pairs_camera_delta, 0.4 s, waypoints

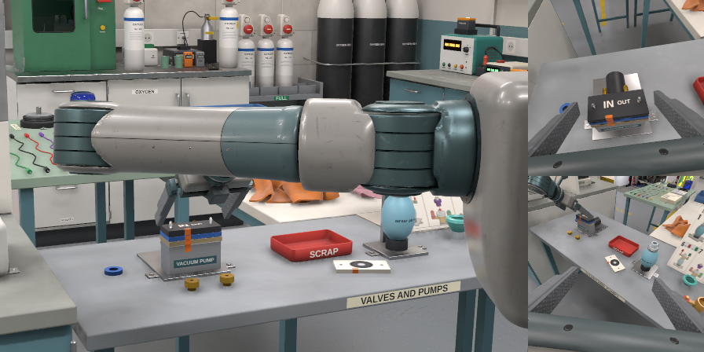R 469 -41 1580, -75 40 54, 53 -14 84, 128. L -137 75 1720, -32 50 80, 91 -8 42, 128. Base. Camera 568, 2 -98 -22

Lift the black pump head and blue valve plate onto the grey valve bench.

R: position x=+0 y=+0 z=+0 rotation rx=-0.1 ry=+0.0 rz=+0.0 | L: position x=-7 y=+24 z=+19 rotation rx=+0.1 ry=+0.1 rz=+0.0 | base forward=+0 left=+0 turn_left=+0.0
